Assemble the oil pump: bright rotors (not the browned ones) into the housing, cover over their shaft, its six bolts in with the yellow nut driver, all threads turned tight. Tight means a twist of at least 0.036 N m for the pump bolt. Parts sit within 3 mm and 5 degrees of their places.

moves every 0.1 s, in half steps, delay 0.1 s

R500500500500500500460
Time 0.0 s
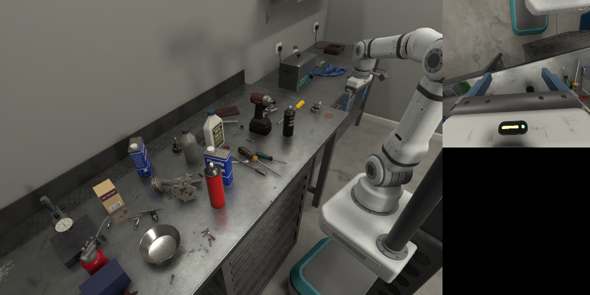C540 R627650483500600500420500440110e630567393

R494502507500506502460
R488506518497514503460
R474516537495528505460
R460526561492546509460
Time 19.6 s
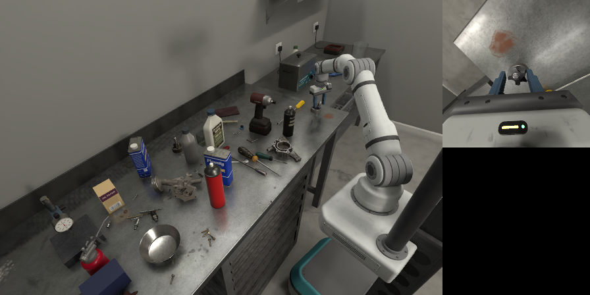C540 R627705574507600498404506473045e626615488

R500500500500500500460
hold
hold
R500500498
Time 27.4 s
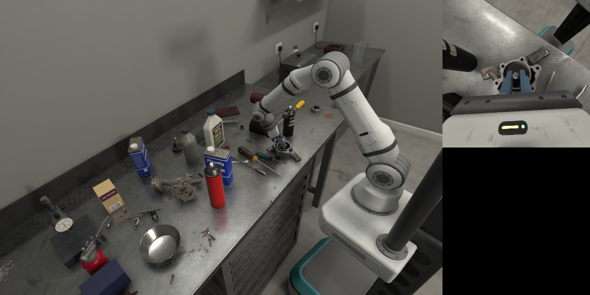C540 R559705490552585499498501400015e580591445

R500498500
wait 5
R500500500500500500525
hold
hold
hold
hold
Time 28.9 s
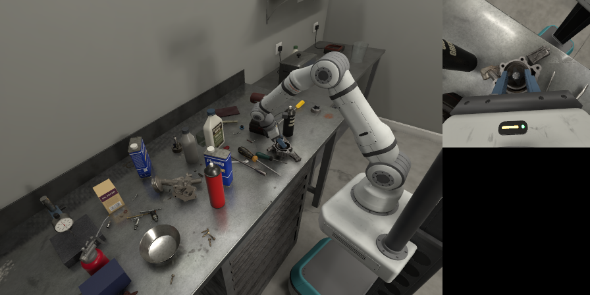C540 R559705490552585499498500400040e580591445

R496492499
R492484500
R485470501
R483454505500498500540
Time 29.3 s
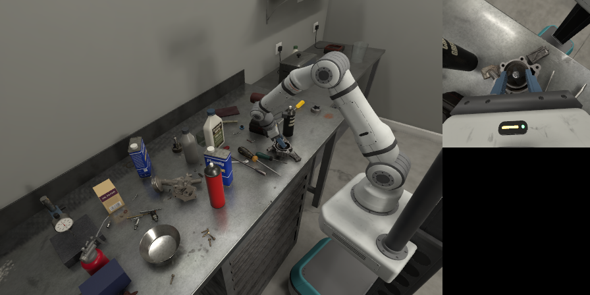C540 R558703490552585499498500400040e580591444

R487432512500496500500
R497416522500496502500
R513400535500494502500
R529388545500492502500
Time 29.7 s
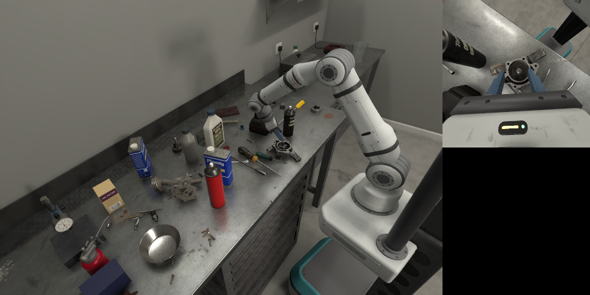C540 R555691492552586500500500400055e583587442

R538380551500490502500
R542380552500488502500
R542384554498488502500
R543392556498488502500
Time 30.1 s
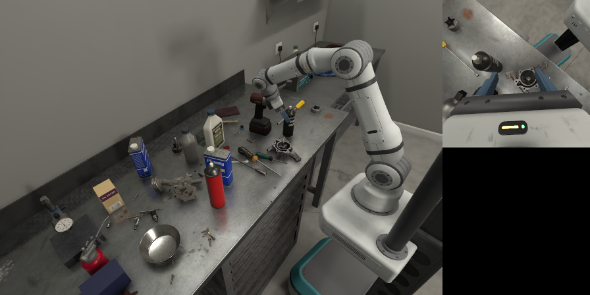C540 R562668502550587503506500400080e593581438

R548420561500488502500
R553456568500486502500
R561504578500484502500
R565540587500482502500
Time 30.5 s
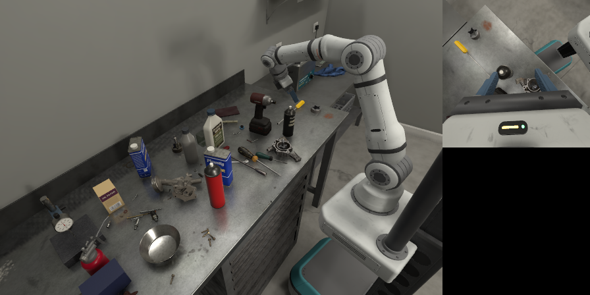C540 R572651514548588506515499401080e600579439

R571564591499482504500
R571572591499482504500
R572576593499480504500
R570578593501480504500
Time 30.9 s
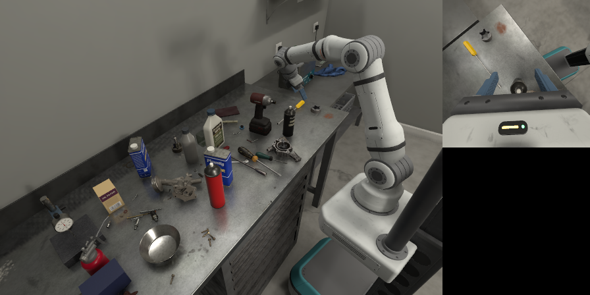C540 R586661532544589511527498404080e604582447

R572576593501480504500
R572576593501480504500
R572576593499480504500
R570578593499482506500
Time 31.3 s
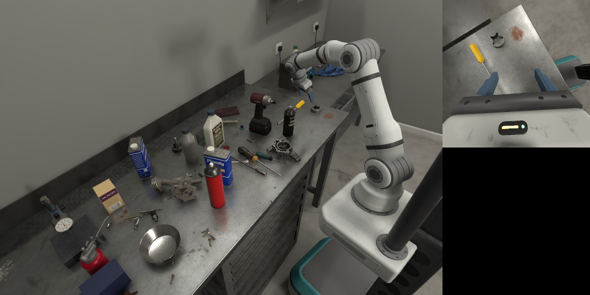C540 R601676550540590516540499408080e608588460

R569578590499482506500
R565576587501482504500
R560572576502484502500
R548568561502488502500
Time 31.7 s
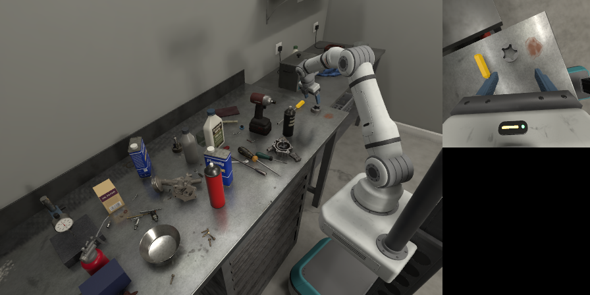C540 R617694570534592520553499415080e614602476

R534558540502492502500
R521546525
R512530513
R507520506500500500500
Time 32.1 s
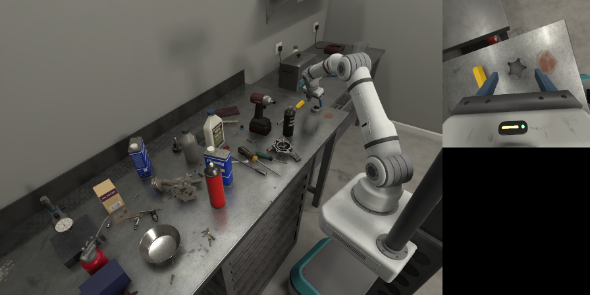C540 R623704577532592522556500417080e617607482

R504510501
hold
hold
hold
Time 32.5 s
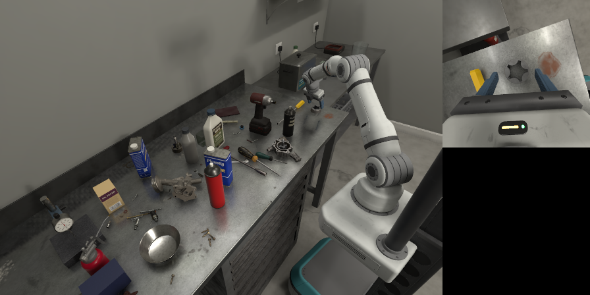C540 R624706578532592522556500417080e617609483

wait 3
R502506500
R505514503
R509524504
R511530506
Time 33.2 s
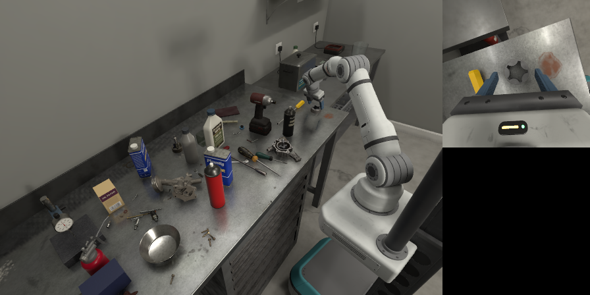C540 R625708578532592522556500417080e617610483

R509526504
R507516504
R504506501
R502502500
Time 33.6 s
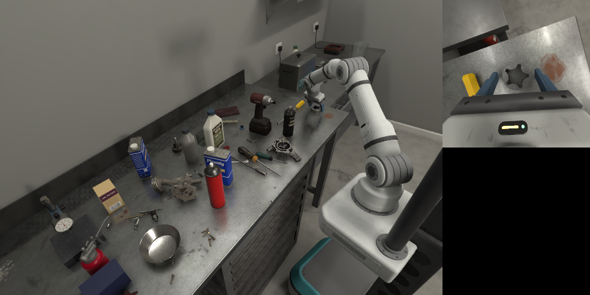C540 R627713579532592522556500417080e618613486

hold
R500500500500500500460
R500500500500500500460
R500500500500500500460
R500498500500500500460
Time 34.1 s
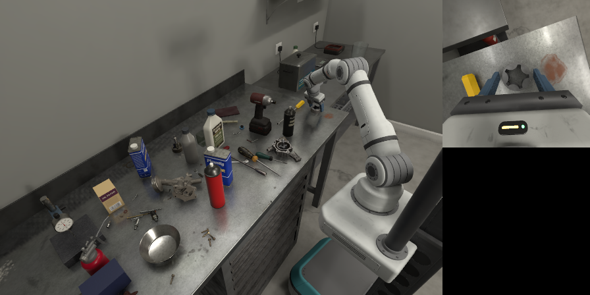C540 R627713579532592522556500417069e618613486

R500498500500500500460
R500498500500500500490
R500498500500500500490
R500498500500500500490
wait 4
R500492500
R500484500
